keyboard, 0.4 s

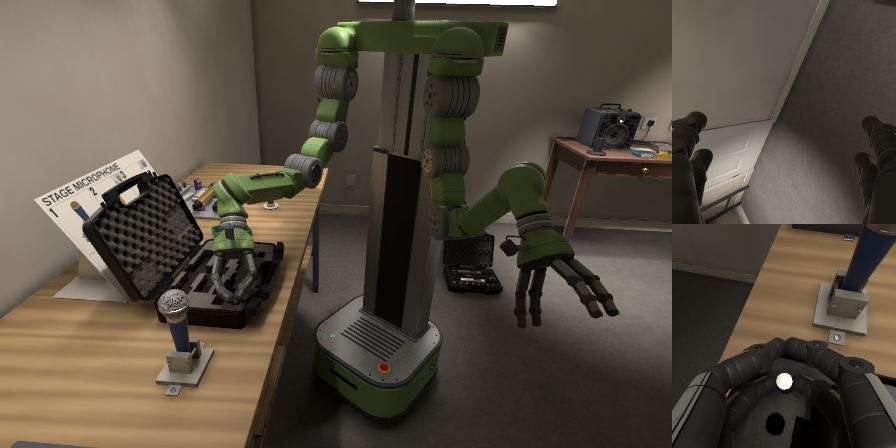R -210 513 681, 13 70 -71, -98 -1 -19, 0, tips 18 -5 146, 18 8 146, -18 13 147, -18 -13 147. L 401 417 518, 13 70 -71, -30 71 64, 126, tips 18 74 147, 18 -74 147, -18 -74 147, -18 74 147. Base. Camera 590, 1 44 90, 100 -3 0

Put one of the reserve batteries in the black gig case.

R> z17 thumb 0 -15 2 index 0 13 3 middle 0 10 2 ring 0 -10 2
